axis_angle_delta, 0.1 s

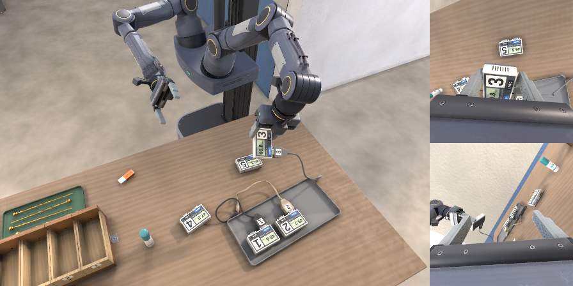R 401 410 997, 10 99 1, 55 -5 -83, 110. L 204 699 1046, 12 -26 -96, -90 38 -22, 61. Camera 577 1083 1665, -29 -54 -79, -88 48 0

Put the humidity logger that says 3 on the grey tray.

right position: 0.0 0.0 0.0
left position: -3.7 4.0 -1.3; rotation: 0.83 0.51 -0.25 10.2; gripper: 5.1
